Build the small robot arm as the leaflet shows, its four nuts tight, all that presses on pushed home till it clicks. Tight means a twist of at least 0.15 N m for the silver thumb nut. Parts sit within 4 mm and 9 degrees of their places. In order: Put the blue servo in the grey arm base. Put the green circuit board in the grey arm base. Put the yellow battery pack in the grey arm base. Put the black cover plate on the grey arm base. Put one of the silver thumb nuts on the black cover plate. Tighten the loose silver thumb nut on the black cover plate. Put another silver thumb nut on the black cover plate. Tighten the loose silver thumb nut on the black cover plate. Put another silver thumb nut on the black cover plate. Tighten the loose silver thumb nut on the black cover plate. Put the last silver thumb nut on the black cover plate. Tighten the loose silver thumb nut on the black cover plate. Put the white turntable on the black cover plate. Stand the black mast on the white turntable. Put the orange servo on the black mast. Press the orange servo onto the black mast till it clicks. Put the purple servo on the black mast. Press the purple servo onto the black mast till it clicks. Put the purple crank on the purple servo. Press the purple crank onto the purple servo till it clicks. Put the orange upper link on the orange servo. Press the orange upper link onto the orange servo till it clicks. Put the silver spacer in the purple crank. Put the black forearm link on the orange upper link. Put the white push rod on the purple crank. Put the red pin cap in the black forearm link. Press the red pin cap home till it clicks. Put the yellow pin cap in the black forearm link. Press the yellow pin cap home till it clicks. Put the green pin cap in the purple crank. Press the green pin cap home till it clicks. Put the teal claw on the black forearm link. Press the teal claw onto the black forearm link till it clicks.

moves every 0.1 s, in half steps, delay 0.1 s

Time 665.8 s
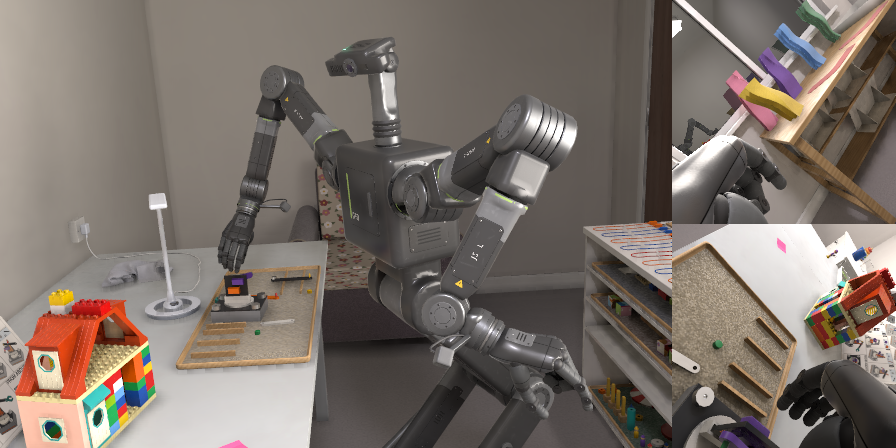C515 R422640686473596505488502401054t515512625i521581625m504581626r488581622l472584609e460521713 L577638469544589492423542548035t515488624i515419625m507456574r490459566l478461560e573538496

Rt500498500i499504501m500495498r500499500
Rt500490501i498512501m500479488r500485495l501493500
Rt500482500i496519500m501466469r501466478l505471493
Rt500480498i495518497m502471461r502464458l507457473
Rt500486497i496511497m502486465r502478453l504467458
Rm501498483l502486463
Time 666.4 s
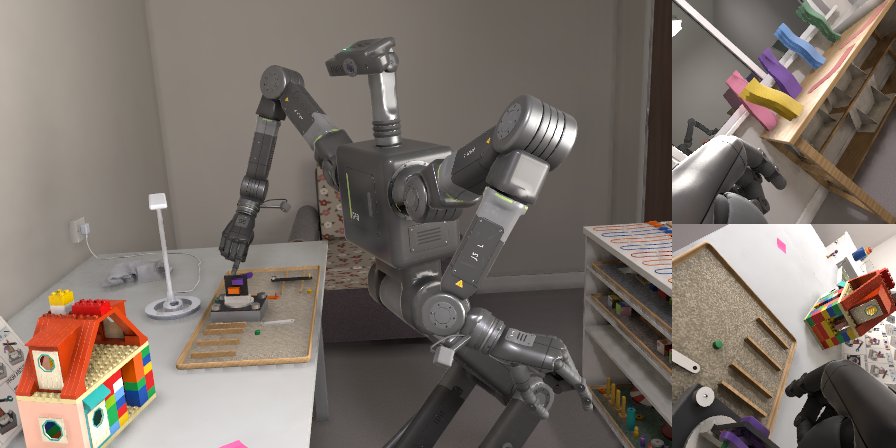C515 R422640686473596505488502401066t515492624i516601625m506545588r489543587l478544591e460521713 L577638469544589492423542548035t515488624i515419625m507456574r490459566l478461560e573538496

Rm500499492l500500480
Rm500499496r500500498l501500494
Rr500500499l501500498
Rm500500499l500500498
Rl500500498
Rl500500498
hold
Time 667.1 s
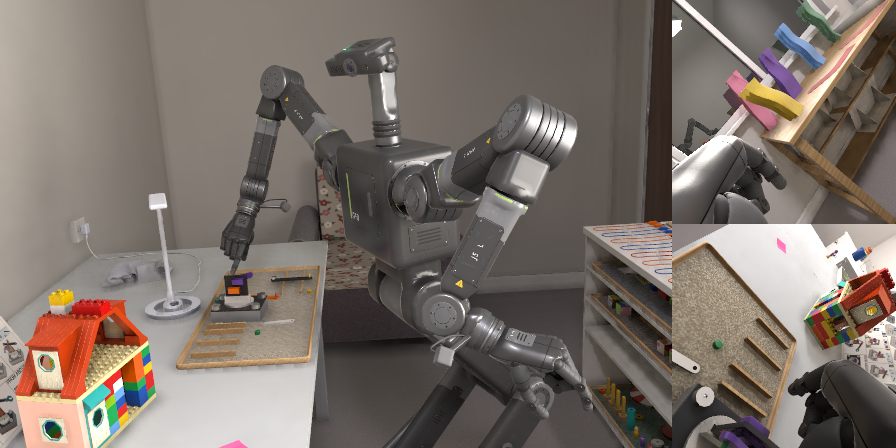C515 R422640686473596505488502401071t515488623i515604624m506543574r490540566l479539561e460521713 L577638469544589492423542548035t515488624i515419625m507456574r490459566l478461560e573538496

R500502508497500500500t500512502i500494501
R502506524494498503500t500516501i500489501
R501504542493500504500t500516497i500488501
R500498561492502506500t500512490i500492498
R496506574493504504500t501512484i500492490
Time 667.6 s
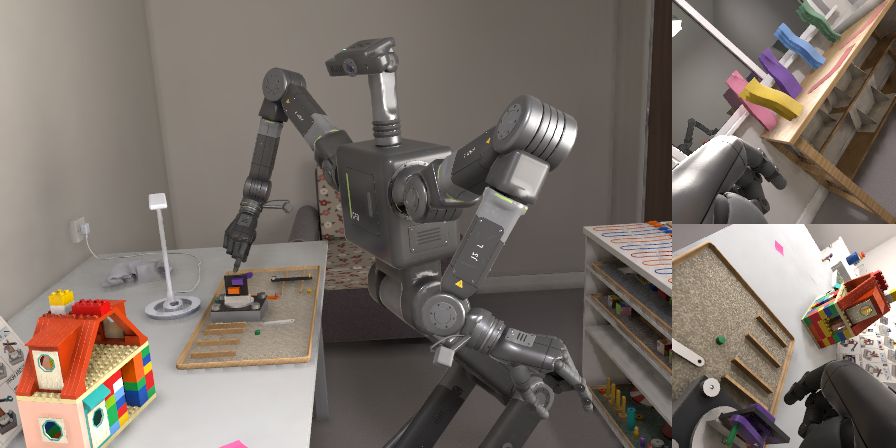C515 R422640692470596501488498401047t515505622i515591626m506543574r490540566l479539560e461522716 L577638469544589492423542548035t515488624i515419625m507456574r490459566l478461560e573538496

R492528578496508502500t501509487i501489483
R491550579500512497500t501511492i501490485e482548530
R496566574503514494500t501511497i501490492
R502574568505514491500t501506499i501490498
R508578558504512490500i501494499
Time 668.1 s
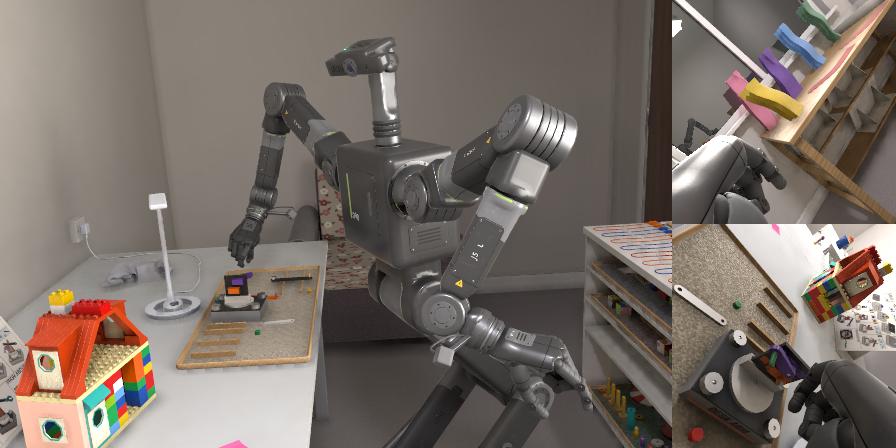C515 R422651711471596502480496402021t517523607i516574608m506543574r490540566l479539560e460531723 L577637469544589492423542548035t515488624i515419625m507456574r490459566l478461560e573538496

R512574548504510490500i501495500
R513568532504508490500
R508556518503506491500t500502500i500498500
R502544507501504496500t500501499i500498499
R499526501t500505498i501494497m500500497r500500498l500501498
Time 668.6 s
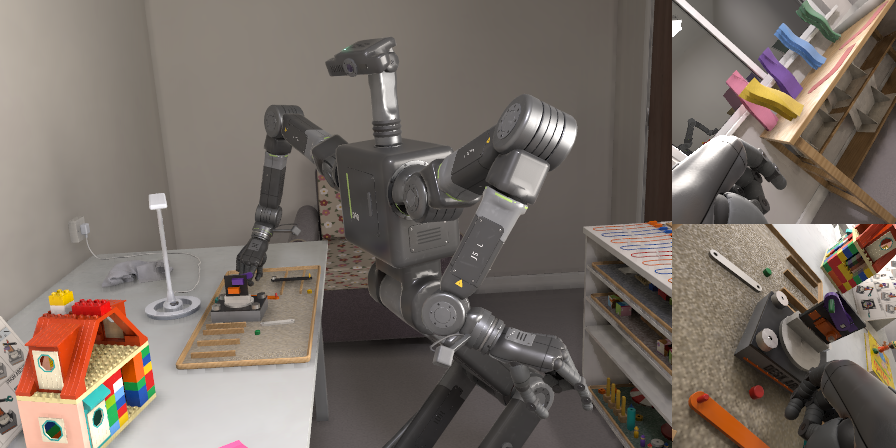C515 R425669721480598505472500404016t517524607i517567608m506543574r490540566l479539560e458547731 L577637469544589492423542548035t515488624i515419625m507456574r490459566l478461560e573538496

R499512499t500500499i500499500m500500499r500500499l501500500
Rt500501501i500502501m500500501r500499500
Rr500500501l500500501
hold
hold
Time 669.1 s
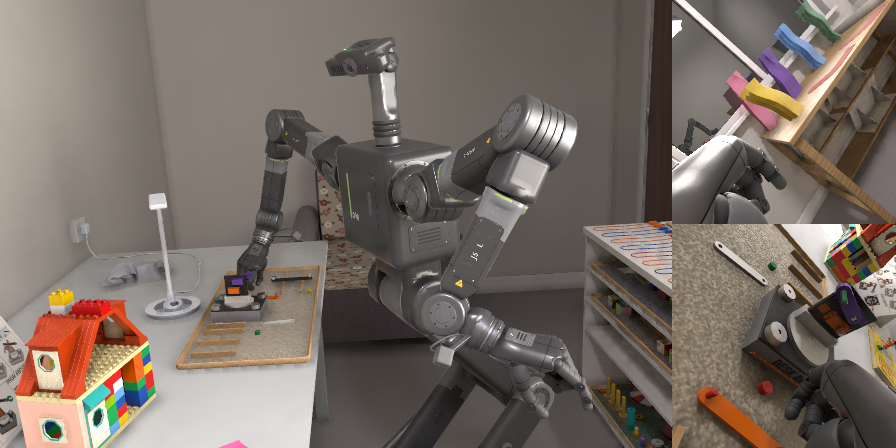C515 R425671721480598506472500404014t517527607i518567608m506543574r490540566l478539560e458551733 L577637469544589491423542548035t515488624i515419625m507456574r490459566l478461560e573538496

hold
R499498499
hold
hold
R499498499
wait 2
R500512500
R501524501500500497500
R501526501
R501520501
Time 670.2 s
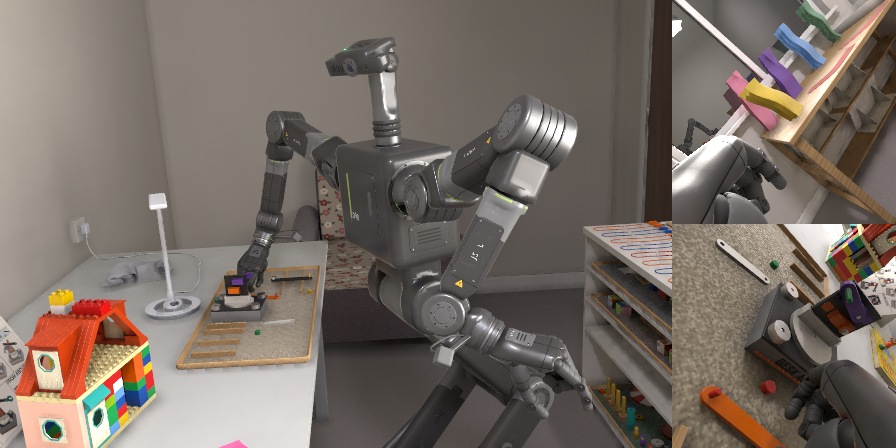C515 R425673721480598506472500404014t517527607i518567608m506543575r490540566l478539560e458553733 L577638469544589492423542548035t515488624i515419625m507456574r490459566l478461560e573538496

R499514499
R499514499
R499510499
R499508499
R499506499
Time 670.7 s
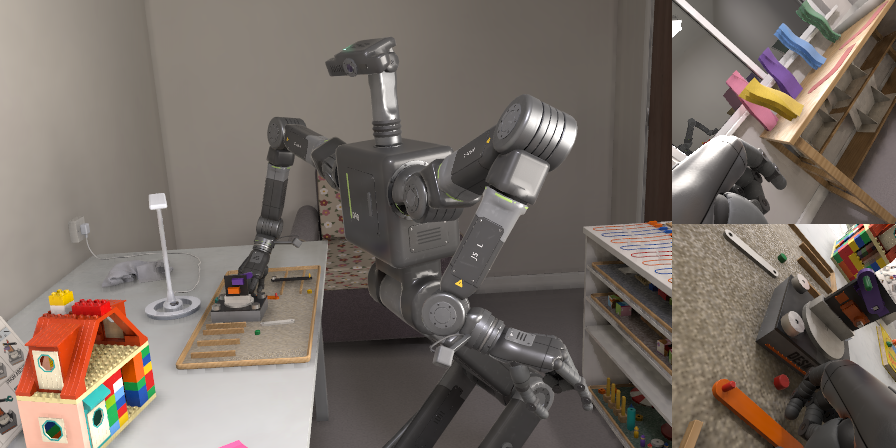C515 R425678721481598506472500404014t517527607i518567608m506543575r490540566l478539560e459557735 L577637469544589492423542548035t515488624i515419625m507456574r490459566l478461560e573538496

R500506500
hold
hold
hold
R499502499
Rt500503500i500497500
